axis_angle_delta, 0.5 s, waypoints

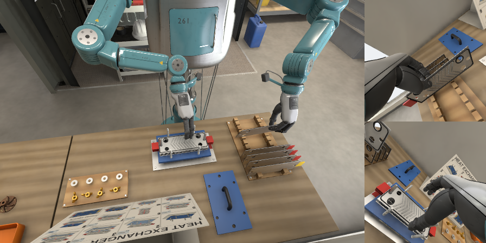R 467 -87 159, 8 -3 -100, 100 6 8, 85, tips 15 -3 125, 24 97 126, 6 97 125. L 527 229 186, -16 -10 -98, -98 -5 17, 0, tips 16 -44 123, 24 -57 125, 7 -57 124. Base. Camera 885 -176 733, -61 11 -79, 16 99 2

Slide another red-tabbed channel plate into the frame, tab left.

right position: -2.9 7.2 7.9; rotation: 0.03 -0.89 0.46 25.7; gripper: 8.6; thumb: 0.0 -0.1 0.0; index: 0.0 0.0 0.0; middle: 0.0 0.0 0.0
left position: -0.3 -11.1 3.8; rotation: -0.47 0.86 0.22 35.9; thumb: 0.2 -1.4 -0.6; index: -0.2 0.7 -0.3; middle: -0.1 0.6 -0.3
base: 0.0 -0.1 0.0
